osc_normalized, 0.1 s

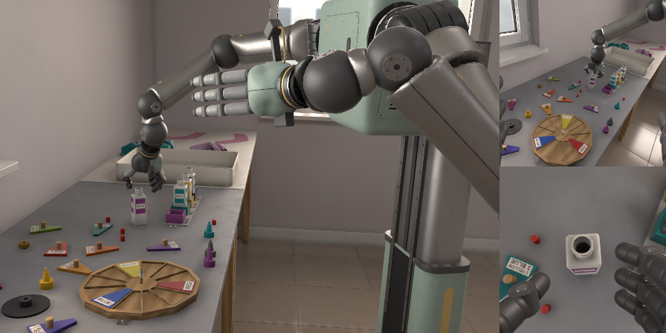R 549 -556 146, 16 -57 -80, -96 -27 0, 55, tips 0 -38 145, 23 36 147, 0 35 146, -23 35 146. L 379 225 507, 33 -93 -16, -94 -34 4, 126, tips 0 76 145, 23 -74 147, 0 -74 147, -23 -74 147. Base. Camera 526 1053 585, -19 -95 -23, -98 19 4

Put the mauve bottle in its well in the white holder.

[0.008, -0.034, -0.046, 0.000, 0.000, 0.000, 0.12, 0.000, 0.000, 0.000, 0.000, 0.000, 0.000, 0.000, 0.000, 0.000, 0.000, 0.000, 0.000, 0.000, 0.000, 0.000, 0.000, 0.000, 0.000, -1.00, 0.000, 0.000, 0.000, 0.000, 0.000, 0.000, 0.000, 0.000, 0.000, 0.000, 0.000, 0.000, 0.000, 0.000, 0.000]
